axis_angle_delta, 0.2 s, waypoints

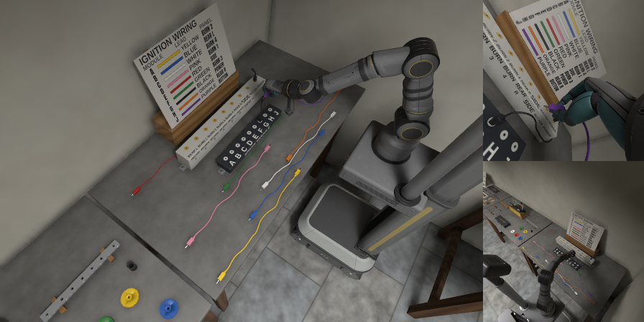R 559 132 1045, 40 -24 -88, 92 10 38, 2, tips 13 29 104, 14 48 105, 6 38 53. Base. Camera 159 859 1873, 30 -43 -85, -81 -59 1

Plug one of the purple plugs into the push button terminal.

position: 3.4 -1.1 0.2; rotation: -0.84 0.32 0.44 11.3; gripper: 0.0; thumb: 0.3 2.2 -0.9; index: 0.4 -2.2 -1.1; middle: 0.0 0.0 0.0
base: 0.0 0.0 0.0
